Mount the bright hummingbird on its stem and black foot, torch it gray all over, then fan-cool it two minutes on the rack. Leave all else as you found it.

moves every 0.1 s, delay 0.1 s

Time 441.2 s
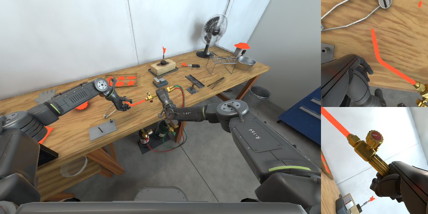C549 R494623389486538591452417527000t518554591i517536554m504534554r492531550l482530547e562582307 L453624359592539497539408493022t513485591i513436591m505464562r492466555l482467550e392575289 E500549

L490500502502501507500
L490500502502502507500
R501498499 L491500502502502507500
L491501502502502507500
L491501502501502507500
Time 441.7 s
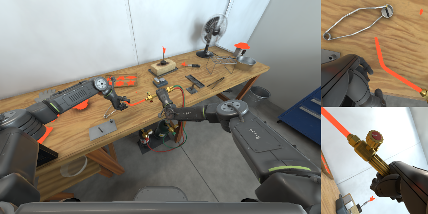C549 R494623389486538591452417527000t518554591i517536554m504534554r492531550l482530547e562582307 L449625360588547496547412490022t513485591i513436591m505464562r492466555l482467550e392574289 E500549

L491501502501502507500
L492500502502502507500e503493505
L492500502502502508500e503491505
L492500502502502508500e503490505
L492500502502502507500e503490505
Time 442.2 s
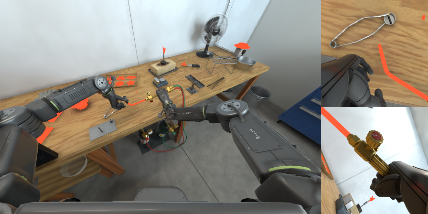C549 R494623389486538591452417527000t518554591i517536554m504534554r492531550l482530547e562582307 L445626362582556495555418487022t513485591i513436591m505464562r492466555l482467550e393571290 E500549

L492500502502502507500e503491505
L493500502502501507500
L493500502502501507500
L494500502501501507500
L494500502501502507500e505494505
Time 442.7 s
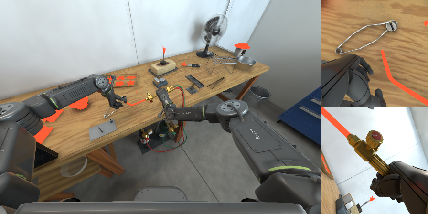C549 R494623389486538591452417527000t518554591i517536554m504534554r492531550l482530547e562582307 L442626363577564495562423484022t513485591i513436591m505464562r492466555l482467550e393568292 E500549

L495500502501502507500e506491507
L495500503502502507500e506491507
L495500502502502507500e505491506
L495500503502502507500e506495506
L495500502502502508500
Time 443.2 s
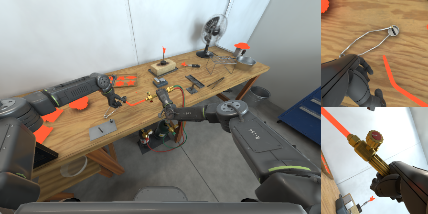C549 R494623389486538591452417527000t518554591i517536554m504534554r492531550l482530547e562582307 L439627364571570494568429481022t513485591i513436591m505464562r492466555l482467550e394565293 E500549

L495500502502502507500
L497500501
L498500500501501503500
L500499499
L501499499500500501500
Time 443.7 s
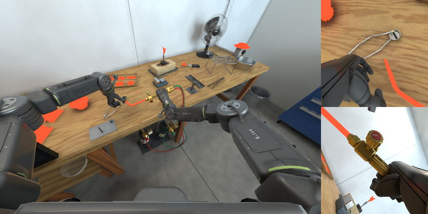C549 R494624389486538591452417527000t518554591i517536554m504534554r492531550l482530547e562582307 L437628365566575494572434479022t513485591i513436591m505464562r492466555l482467550e395564294 E500549

hold
L501499499
hold
L499499500501500502500
L497500501501501504500e505495505
L496500502501501506500
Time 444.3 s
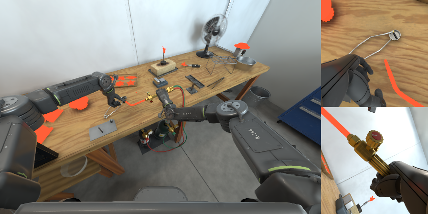C549 R494624389486538591452417527000t518554591i517536554m504534554r492531550l482530547e562582307 L437628365566575494573435479022t513485591i513436591m505464562r492466555l482467550e395564294 E500549

L495500502502502507500
L495499502502502507500e506493506
L495500502502502507500
L495500502502502507500
L495500502502502507500
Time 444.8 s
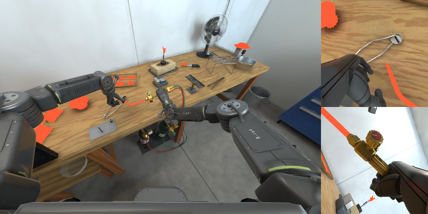C549 R494623389486538591452417527000t518554591i517536554m504534554r492531550l482530547e562582307 L435628367559580494577441476022t513485591i513436591m505464562r492466555l482467550e397561295 E500549

L495500503502502507500
L495500503501501507500
L495500503501501507500
L495500502502501507500
R501498499499499500500 L495500502502502507500
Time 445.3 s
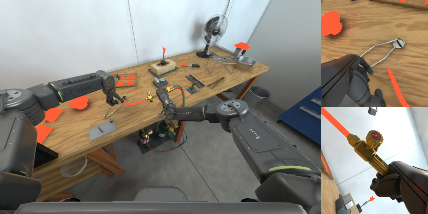C549 R494623389486538591452417527000t518554591i517536554m504534554r492531550l482530547e562581307 L433629368551586494582449473022t513485591i513436591m505464562r492466555l482467550e398560297 E500549

L495501502502502507500e508494507
L495501502502502507500e508491506
L496501502502502507500
L495500502502502507500
L495500502502502508500
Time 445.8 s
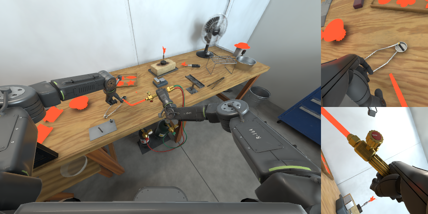C549 R494623390485539591452417527000t518554591i517536554m504534554r492531550l482530547e562581307 L430630370543590495585457470022t513485591i513436591m505464562r492466555l482467550e400558298 E500549

L495500502502502508500
L495500503501502507500
L496500503501502507500
L495500502502501507500
L495501502502501507500
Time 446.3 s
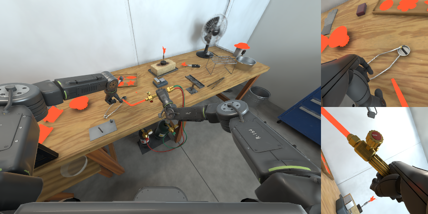C549 R494624389485539591452417527000t518554591i517536554m504534554r492531550l482530547e562582307 L428631371535594495588466467022t513485591i513436591m505464562r492466555l482467550e402558299 E500549

L495501502502502507500
L495501503502502507500
L496500503502502507500
L495500502502502507500
L495500502502502507500
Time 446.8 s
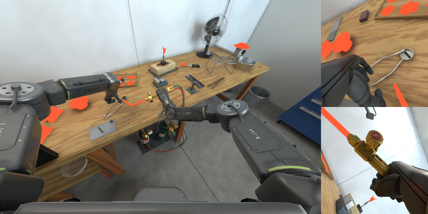C549 R494624389485539591452417527000t518554591i517536554m504534554r492531550l482530547e562582307 L425632372526597497590475464022t513485591i513436591m505464562r492466555l482467550e403558300 E500549

L495501502502502507500
L495501502502502507500
L495501502501502507500
L495500502501501507500
L495500502502501507500
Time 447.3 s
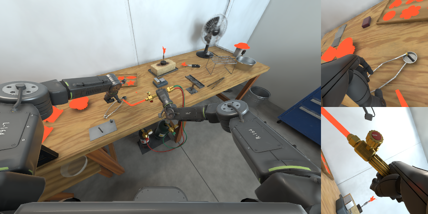C549 R494624389485539591452417527000t518554591i517536554m504534554r492531550l482530547e562582307 L423632374517599498591484462022t513485591i513436591m505464562r492466555l482467550e405558301 E500549

L495500502502501507500
L495501502502502507500
R501497499500500499500 L495501502502502507500
R499493504501499497500 L496501502502502507500e509501506
R496485511503499494500 L496501503502502507500e510501506
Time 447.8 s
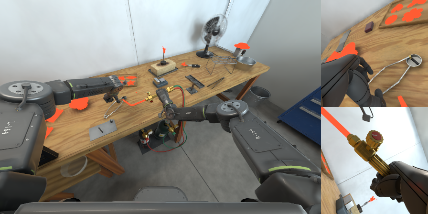C549 R494624390485539591452417527000t518554591i517536554m504534554r492531550l482530547e562582307 L421633375508600500591493460022t513485591i513436591m505464562r492466555l482467550e406558302 E500549

R490473524505499490500e485493506 L496500503502502507500e510500505
R486463534507500485500e477488507 L495500502501502507500
R485463538508500483500e469488507 L495501502502502507500
R486471536508500484500e464492506 L495501501502502507500
R490491525506500488500e464502502 L496501501502501506500
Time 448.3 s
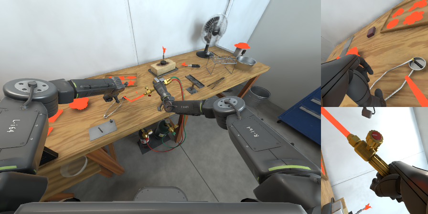C549 R490615399490534594441422521000t518554591i517536554m504534554r492531550l482530547e557578309 L418634377499600502590502457022t513485591i513436591m505464562r492466555l482467550e409557304 E500549

R494508513 L496500501501501505500
R498513504
hold
hold
hold
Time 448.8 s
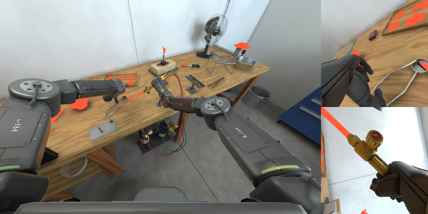C549 R488615406493529595433428517000t518554591i517536554m504534554r492531550l482530547e547580309 L417634377493600503589508456022t513485591i513436591m505464562r492466555l482467550e410558304 E500549

hold
hold
hold
Lt500502503i500497505m500500504
Lt501508510i501489511m500495519
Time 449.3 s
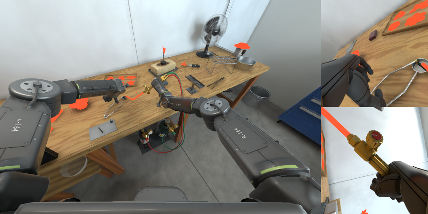C549 R488616406493529595433428517000t518554591i517536554m504534554r492531550l482530547e547581309 L417634378493600503589508456022t513485591i513436591m505464562r492466555l482467550e410558304 E500549

Lt501517513i503481513m499476537
Lt500522509i503482508m498456537
Lt499517503i505488502m499459522
Li504495499m503469505
Lt499503499
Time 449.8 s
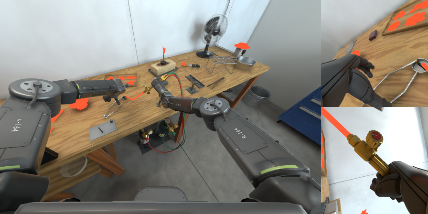C549 R488616406493529595433428517000t518554591i517536554m504534554r492531550l482530547e547581309 L417634378493600503589508456076t514508604i517413605m503426606r492466555l482467550e410558304 E500549

Lm502492499
Li501497499
Lm500499500
L501500498t500493501i501501500m500504500
R501500498 L501502498t500491501i500504500m500506500
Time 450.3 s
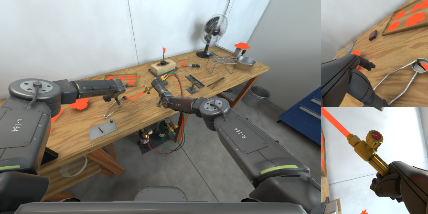C549 R488616406493529595433428517000t518554591i517536554m504534554r492531550l482530547e547581309 L417634378493600503589508456081t513510603i520413605m505410605r492466555l482467550e410558304 E500549

R501502498 L501506498i500503500m500506500
R501503498 L501511498i500500499m500506500
R500504498 L501516498501500501500i500498498
R500504498 L501519498i500497498
R500504498 L501520498t500498500i500493498
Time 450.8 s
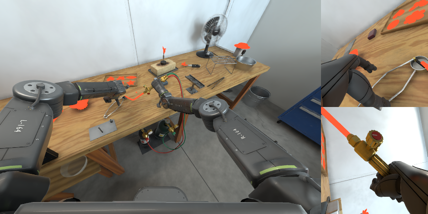C549 R488617406493529595433428517000t518554591i517536554m504534554r492531550l482530547e546582308 L417637377493600503589508456069t513501604i519421607m505419605r492466555l482467550e411560304 E500549

R501504498 L501517498t500500501i501497498
R501503498 L501514498i501500498
R501502498 Lt500501500
L501504498
hold
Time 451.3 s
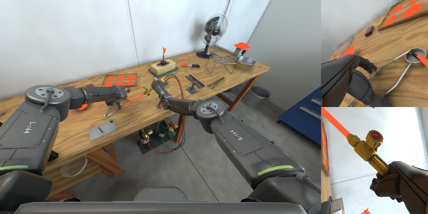C549 R488619406493529595433428517000t518554591i517536554m504534554r492531550l482530547e544583307 L417644377492600504589509456069t513502605i520421606m505420605r492466555l482467550e413564305 E500549

R501498498
hold
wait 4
R501497497
hold
hold
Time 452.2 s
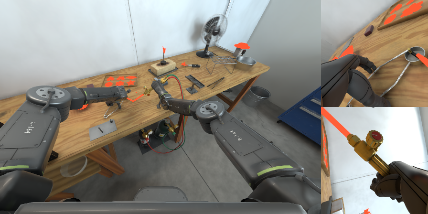C549 R488619406493529595433428517000t518554591i517536554m504534554r492531550l482530547e544584307 L417645377492600504589509456069t513501604i520420605m505420605r492466555l482467550e413565305 E500549

hold
hold
Lt500495500i500507500m500505500
hold
Lt500495500i500506500m500505500
Lt500495500i500505500m500505500
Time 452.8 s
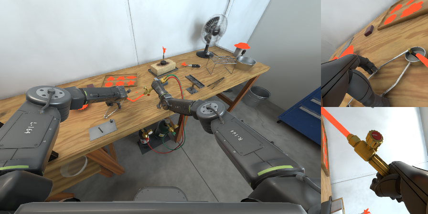C549 R488619406493529595433428517000t518554591i517536554m504534554r492531550l482530547e544583307 L417645377492600504589509456060t513498604i520426605m505424605r492466555l482467550e413565305 E500549

Lt500495500m500505500
Lt500498500i500502500m500501500
Lt501484499i499508500m500506499r500500499l500500499
Lt502470496i499515499m500512498r500500497l500500498
Lt502467494i498518498m500514497l501500498
Lt501478497i499512499m500509499l501499498
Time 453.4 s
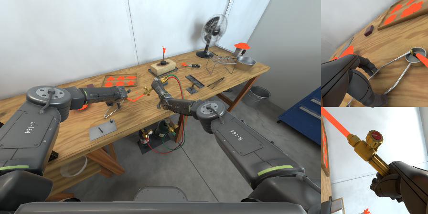C549 R488619406493529595433428517000t518554591i517536554m504534554r492531550l482530547e544583307 L417645377492600504589509456047t513490604i520431605m505431605r492466554l482467549e413565305 E500549

Lt500492498i500504499r500500498l501499498
Lt499521503i501489501m500492502r500500502l500500501
Lt499524503i501487501m500490502l500500502
Lt499518502
Lr500500502l500500501
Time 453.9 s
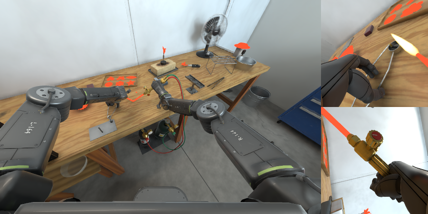C549 R488619406493529595433428517000t518554591i517536554m504534554r492531550l482530547e544583307 L417645377492600504589509456038t513484604i520434605m505433605r492466554l482467548e413565305 E500549

Ll500500501
R501497498
R501490497 L501496498l500501501
R501482497 L501493498
R501474497 L501487499
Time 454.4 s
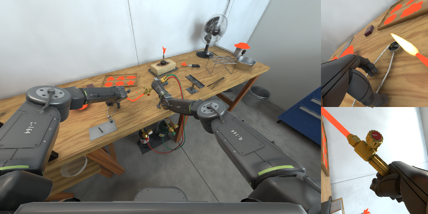C549 R488618406493529595433428517000t518554591i517536554m504534554r492531550l482530547e545583308 L417644377492600504589509456050t512492605i520430605m505430605r492466556l482467550e413565305 E500549

R500470498 L501482499
R501468498 L500474499
R500468498 L500466498
R501468498 L500457498
R500467498 L501450498
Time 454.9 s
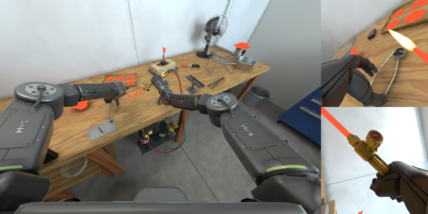C549 R488608405493529595433428517000t518554591i517536554m504534554r492531550l482530547e551577310 L417636377492600504589509456050t512492605i520430605m505430605r492467556l482467550e410561304 E500549

R501468498e509481504 L500451498e498467497
R500468497e507480504 L500458498e502470499
R501475498e504484504 L500470499
hold
hold
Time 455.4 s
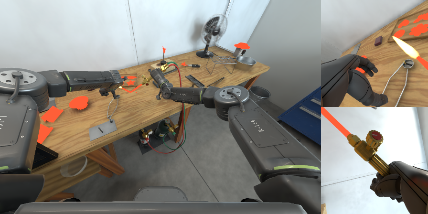C549 R488597405493529596433428517000t518554591i517536554m504534554r492531550l482530547e555569311 L417621377492600504589509456050t512492605i520430605m505430605r492467556l482467550e408550303 E500549

hold
hold
hold
hold
hold
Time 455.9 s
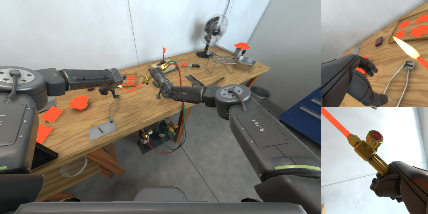C549 R488597405493529595433428517000t518554591i517536554m504534554r492531550l482530547e556568311 L417620377492600504589509456050t512492605i520430605m505430605r492466556l482467550e408548302 E500549

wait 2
L501499498
Li499498501m500501499
Lt500505500i498493501m499513494
Lt500512500i495487500m499525481
Lt500516499i495485498m500528468
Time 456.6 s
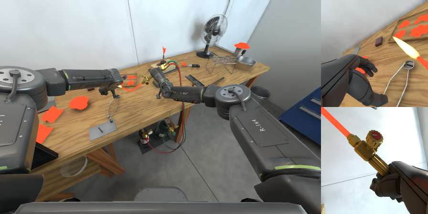C549 R488597405493529595433428517000t518554591i517536554m504534554r492531550l482530547e556568311 L417620377492600504589509456050t512493605i519427606m505434603r492467556l482467550e408548302 E500549

Lt500513499i495489498m501519469
Lm501508481
hold
Lm500501495
Lt500501500m500500496
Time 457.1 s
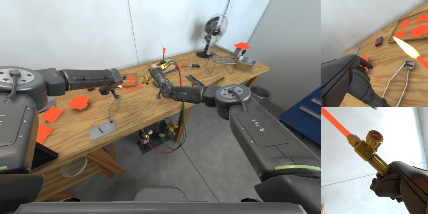C549 R488596405493529595433428517000t518554591i517536554m504534554r492531550l482530547e556568311 L417620377492600504589509456060t513510603i513411604m505463567r492466556l482467550e408548302 E500549

Lt500493501i500503501
R502498498499499499500 L500498497502503502500t501490498i500508501
R503497497 L500497496505506504500t500488494i500513494
R505497497498498499500 L499496494508510508500i500514489
R506497497498497499500 L499495493510513510500i500511487
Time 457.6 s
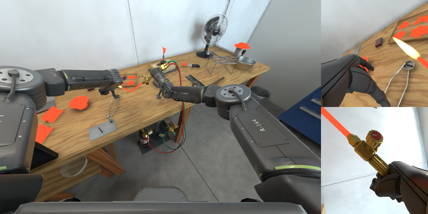C549 R488597405493529595432428517000t518554591i517536554m504534554r492531550l482530547e557568311 L417619377490599507588512453040t514496603i513424602m505463563r492466556l482467550e406547301 E500549

R508497497497497498500 L499495491512516511500i500509492
R508498497497496498500 L499494491512517512500i501509497
R508498497497496498500 L499495491513518512500t499505489i500503499
R508498497497496498500 L499495491513517512500t499499488i500504500e489497492
R508498497497496498500 L499495491513518512500t500491491
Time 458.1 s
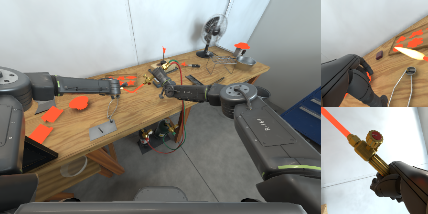C549 R490596405490531594431430516000t518554591i517536554m504534554r492531550l482530547e560566311 L416618375479595523575531441032t513495599i513437591m505463563r492466556l482467550e401546298 E500549

R508497497497496498500 L499495491513517512500t501489495e486503490
R508497498497497498500 L499496491513518512500t500495499i500503499e481511487
R508497498497497499500 L499496491513517512500t500493499i501510497m500500498r500500498l500499498e479516485
R507497497497497499500 L498496491513517512500t500498499i500499500m500500499r499500500l500499500e479518484
R507498497497496498500 L498496491513517512500t501498499e478520482
